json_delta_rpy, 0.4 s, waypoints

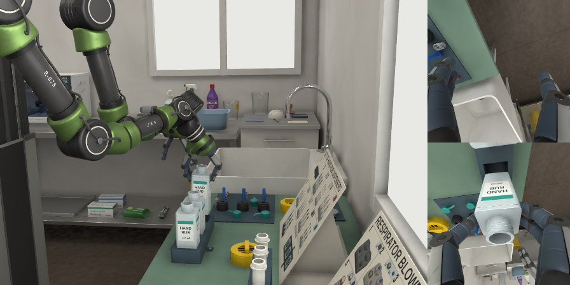R 382 337 182, -7 32 -95, -100 -3 6, 53, tips 0 -35 145, 12 35 147, -12 35 146. L 231 626 165, 0 0 -100, -91 43 0, 126, tips 0 75 145, 12 -74 147, -12 -74 147. Base. Camera 667 -1071 592, -17 96 -20, 99 17 -2

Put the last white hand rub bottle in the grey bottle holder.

{"right": {"position": {"x": -1.1, "y": -12.1, "z": -10.1}, "rotation": {"roll": 0.3, "pitch": 0.3, "yaw": 0.5}, "grip": 0.30, "thumb": {"thumb_x": 0.0, "thumb_y": 13.6, "thumb_z": -2.8}, "index": {"index_x": 0.0, "index_y": -11.9, "index_z": -1.9}, "middle": {"middle_x": 0.0, "middle_y": -12.0, "middle_z": -1.9}}, "left": {"position": {"x": 0.1, "y": 0.0, "z": -0.1}}}
